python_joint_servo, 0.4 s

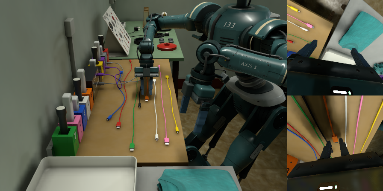R joints 71 66 -90 127 75 -61 -6, 368 -184 34, 14 31 -94, -93 37 -1, 26. L joints 85 74 -74 117 87 -91 34, 428 328 180, 21 -3 -98, 14 99 0, 110. Torso joints 314. Base. Camera 835 1015 638, -32 -84 -43, -93 36 -2
right.servo_j([1.240, 1.148, -1.571, 2.225, 1.300, -1.067, -0.101])
right.gripper.move(0.026)
left.servo_j([1.487, 1.286, -1.291, 2.035, 1.518, -1.584, 0.595])
left.gripper.move(0.110)
torso.move(0.314)
base.move(0.000, 0.000, 0.000)

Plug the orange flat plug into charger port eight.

right.servo_j([1.192, 1.130, -1.594, 2.194, 1.242, -1.022, -0.098])
left.servo_j([1.487, 1.284, -1.292, 2.033, 1.518, -1.584, 0.595])
